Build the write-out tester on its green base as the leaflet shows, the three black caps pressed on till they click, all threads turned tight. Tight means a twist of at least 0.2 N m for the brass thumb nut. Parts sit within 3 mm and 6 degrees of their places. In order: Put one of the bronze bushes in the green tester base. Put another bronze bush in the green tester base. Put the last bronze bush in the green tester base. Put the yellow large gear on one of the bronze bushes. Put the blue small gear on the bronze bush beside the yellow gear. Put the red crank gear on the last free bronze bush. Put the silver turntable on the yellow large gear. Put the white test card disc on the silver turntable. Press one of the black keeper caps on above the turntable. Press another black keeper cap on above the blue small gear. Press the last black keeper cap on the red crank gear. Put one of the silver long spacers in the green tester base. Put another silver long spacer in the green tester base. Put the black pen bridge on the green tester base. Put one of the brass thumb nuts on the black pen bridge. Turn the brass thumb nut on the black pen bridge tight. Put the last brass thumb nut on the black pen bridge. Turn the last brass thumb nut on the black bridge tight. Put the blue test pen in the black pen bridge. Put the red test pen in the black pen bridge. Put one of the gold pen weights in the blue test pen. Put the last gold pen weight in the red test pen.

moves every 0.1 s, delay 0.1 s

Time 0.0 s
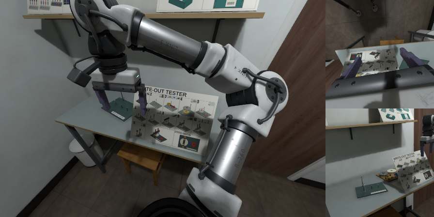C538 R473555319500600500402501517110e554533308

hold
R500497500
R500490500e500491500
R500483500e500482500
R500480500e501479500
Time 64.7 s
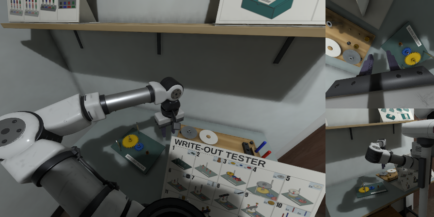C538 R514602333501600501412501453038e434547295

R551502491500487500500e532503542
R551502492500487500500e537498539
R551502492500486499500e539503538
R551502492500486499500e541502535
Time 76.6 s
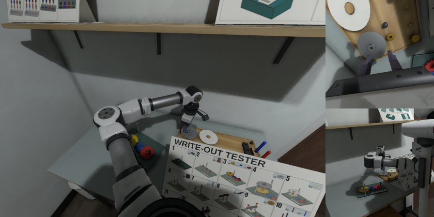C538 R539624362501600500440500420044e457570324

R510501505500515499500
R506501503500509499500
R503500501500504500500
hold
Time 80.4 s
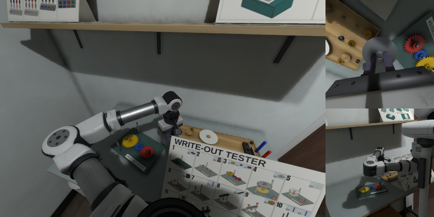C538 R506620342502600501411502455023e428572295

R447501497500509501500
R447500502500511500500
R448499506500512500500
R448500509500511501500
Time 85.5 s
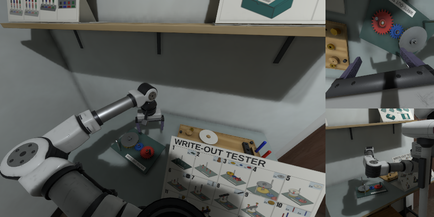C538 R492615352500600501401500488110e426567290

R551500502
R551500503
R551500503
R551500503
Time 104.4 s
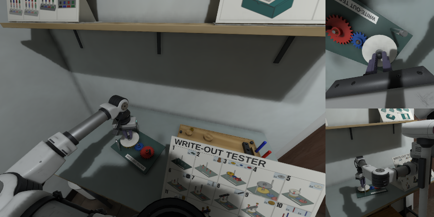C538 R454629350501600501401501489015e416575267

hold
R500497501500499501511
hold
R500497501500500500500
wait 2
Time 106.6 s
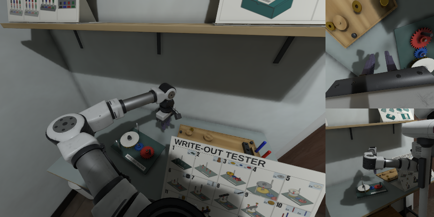C538 R512620362501600500444500417029e441562309

R542508509500477500500
R535512507500483499500
R525515505500492499500
R515515504
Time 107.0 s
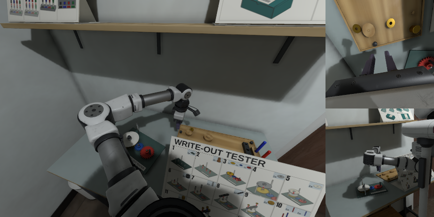C538 R529624366501600500470500405029e452563319

R507513502
R502508500
R500503500
hold
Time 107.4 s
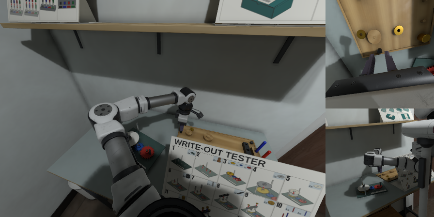C538 R532629366501600500470500405029e453565320

hold
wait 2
R501508500
R501516500
R501519500
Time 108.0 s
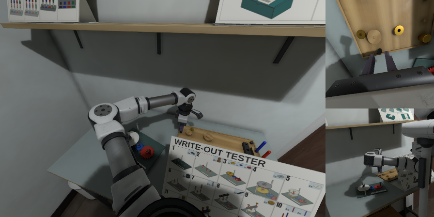C538 R532631367501600500470500405029e453567321

R500517500
R500513500
R500509500
R500505500
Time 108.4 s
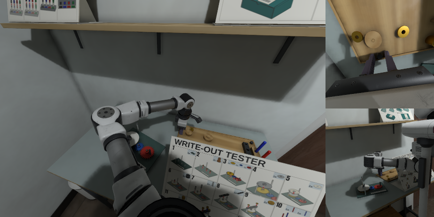C538 R532638367501600500470500405029e453570321

hold
hold
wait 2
R500500500500500501471
hold
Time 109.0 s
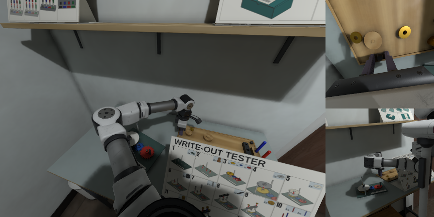C538 R532639367501600500470500405029e453570322

R500500500500500500500
hold
hold
hold
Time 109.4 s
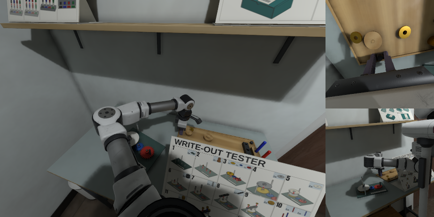C538 R532639367501600500470500405015e453570322

hold
hold
R500495500
R499487500
R490482496500501500500
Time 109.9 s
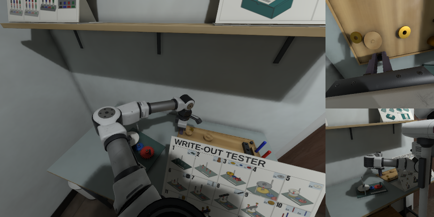C538 R532637366501600500470500405015e453568321

R475481489500502500500
R463483484500504500500
R458488482500506500500
R456493481500507500500
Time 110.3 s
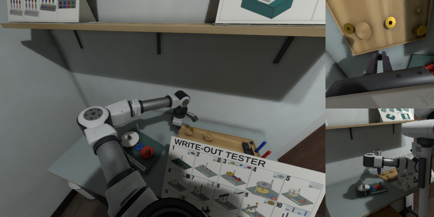C538 R520630362501600501466501406015e441564311

R456495481500507500500e467503463
R456495480499507500500e470503462
R456496480499506500500
R455496481500506501500
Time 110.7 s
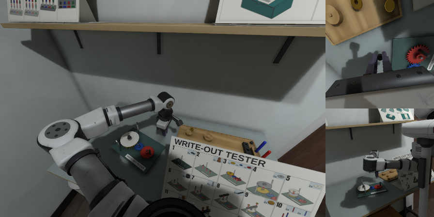C538 R501627353501600501456501410015e428565293

R455496481500506501500
R458496482499506500500
R462496483499506500500
R467497486500505500500
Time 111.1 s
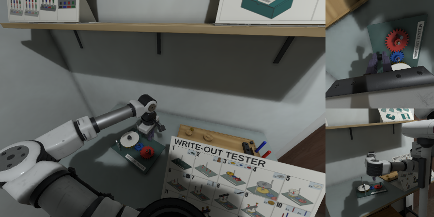C538 R482626345501600501448501415015e420565275

R472497488500504500500
R479498491
R486499494500502501500
R492499497
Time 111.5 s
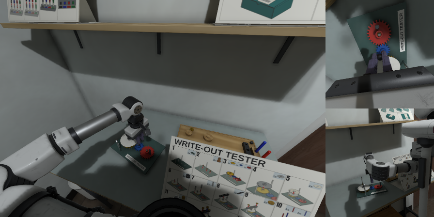C538 R471624340501600501444502417015e417565266

hold
R499500500
hold
hold
hold
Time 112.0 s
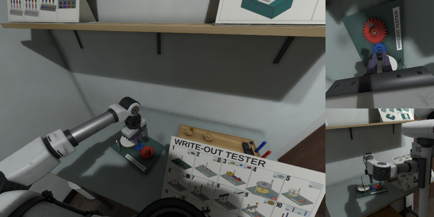C538 R469624340501600501443501418015e417565265

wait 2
R501506500
R501512500
R501513500
R501511500
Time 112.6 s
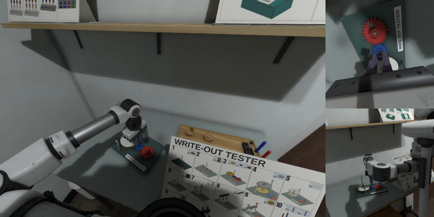C538 R470628340501600501443501418015e417567265

R500509500
R500509500
R500509500
R500508500
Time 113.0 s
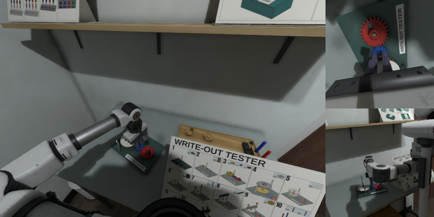C538 R470632340500600501443501418015e417569266

R500508500
R500508500
R501508500
R501508500499500499500
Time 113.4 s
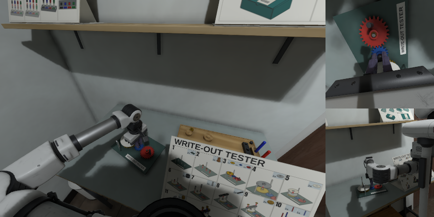C538 R469633340500600502443501418015e416570266

R501505500
R501502500
R501499500
R501497500
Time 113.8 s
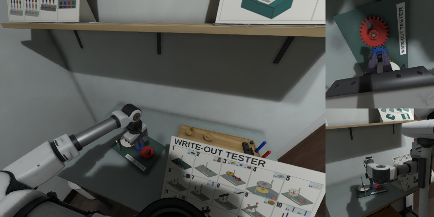C538 R470633340501600501443501418015e417569266

hold
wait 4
R501497500500500500511
hold
hold
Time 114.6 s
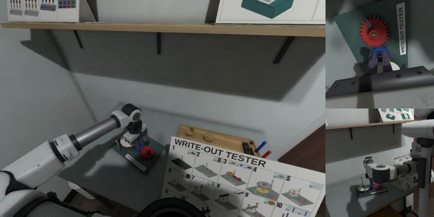C538 R470633340501600500443501418015e417569266

hold
hold
R499500500
R501494500500500500474
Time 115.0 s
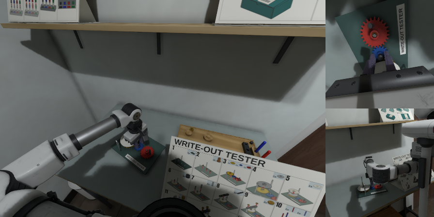C538 R470632340501600501443501418026e417569266

R505484501
R518481504
R536486508500500500510
R549492510500500500506
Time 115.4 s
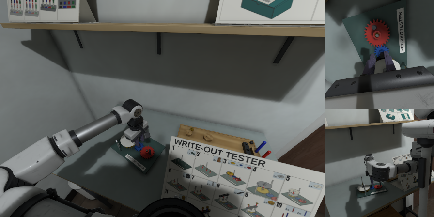C538 R475626341501600501443501418013e419565272

R553498511
R554500511500499500500
R554501511
R553502511
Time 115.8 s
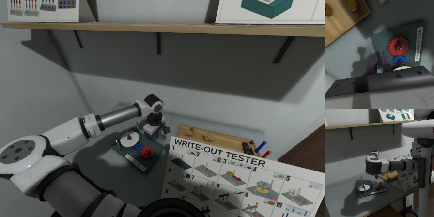C538 R498625346500600500444501417027e428563293

R553502510
R553501510
R554501511
R554502511500499499500
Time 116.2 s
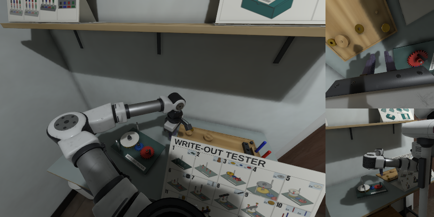C538 R522626350500600500444500417027e443562311

R553502511
R553502511501499500500
R554502511
R554501511
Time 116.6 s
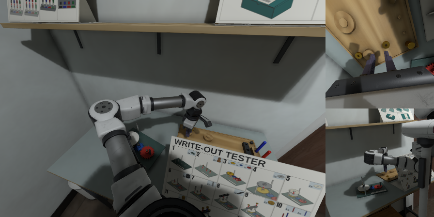C538 R545627355500600500445500417027e462562326

R553501511
R552501510
R550502510
R544502509500499499500
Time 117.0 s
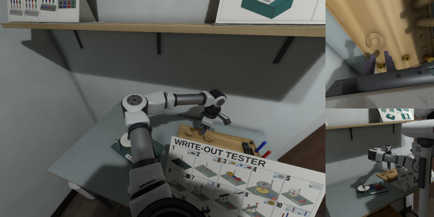C538 R568627359500600500445500417027e484563334

R535501507
R526500506
R518500504501500500500
R511500502
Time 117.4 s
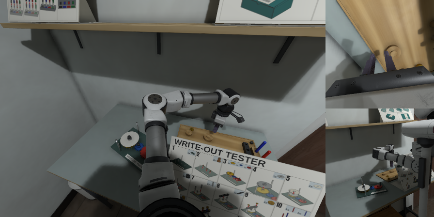C538 R583628362501600499446500416027e496565337

hold
hold
hold
Re500494499
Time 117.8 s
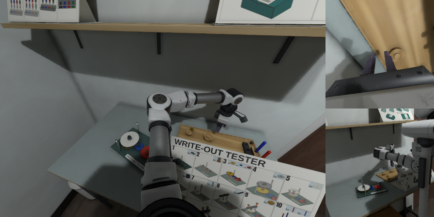C538 R584628362501600500446500416027e497565337

Re502479496
Re506467493
Re508462490
R499499501e510463489
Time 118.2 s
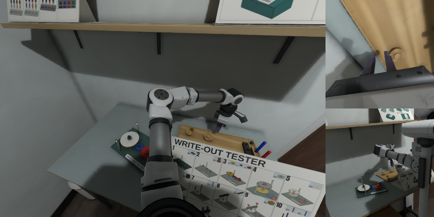C538 R585628362501600500446500416027e500552334

Re512466488
Re514468487
Re515470486
Re516473486
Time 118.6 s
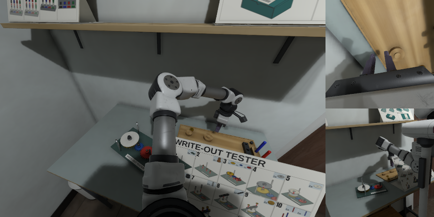C538 R584628362501600500446500416027e506538328

R500499501e513480488
Re507490493
hold
hold
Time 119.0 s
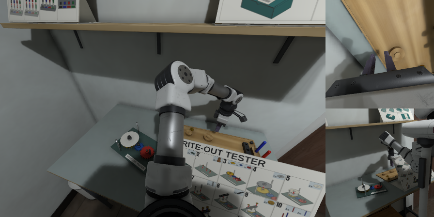C538 R584628363501600500446500416027e510533325

R503500498
R518500493e506512507
R537500488e513526513
R552501484e525537515
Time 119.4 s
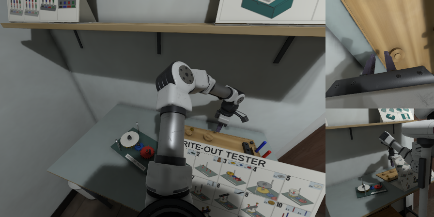C538 R590628361501600500446500416027e513539328

R561501480e536542512
R564500478e546536504
R563500479
R556500482501500499500
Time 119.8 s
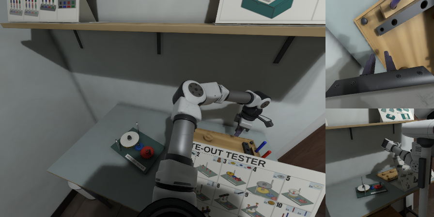C538 R616628352500600499446499416027e532553330

R544500485
R524500492
R508500498
hold
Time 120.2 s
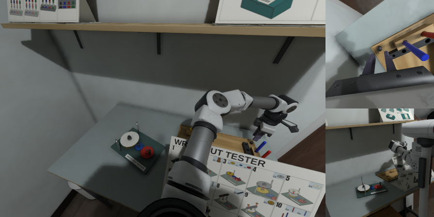C538 R631628347501600500446500416027e543557326

hold
hold
Re503489495
Re506481491
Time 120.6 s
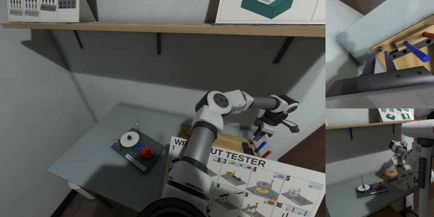C538 R631628347501600500446500416027e544555325

R500498500e507479489
Re508480488
Re509481487
Re509482486
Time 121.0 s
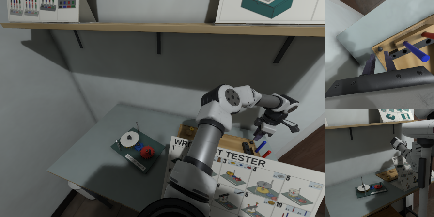C538 R631628347501600500446500416027e547546320

R500499501e510485487
Re506490491
hold
hold
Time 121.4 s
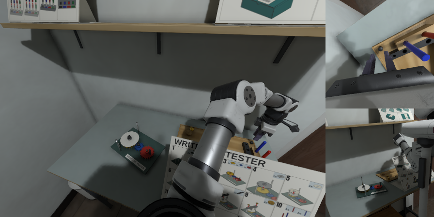C538 R631628347501600500446501416027e550541316

R500509499
R500518498e499514508
R500522498e497518511
R500520499e498517510
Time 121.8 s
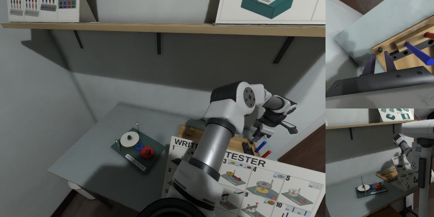C538 R631632346501600500446500416027e549546319

R500515499500500500500e500515508
R501510499e500511505
R500505500e500506503
hold
